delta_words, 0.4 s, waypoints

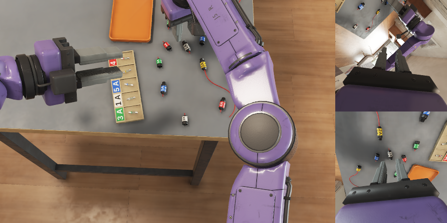R 38 719 478, 0 100 -1, -91 0 -41, 28. L -94 554 305, 87 34 36, 8 -81 59, 26. Camera 769, 0 93 36, 100 0 0

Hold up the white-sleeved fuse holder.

R down 1 away 1 tipaway 0 L right 6 down 52 tipaway 7 cw 2 tipright 1
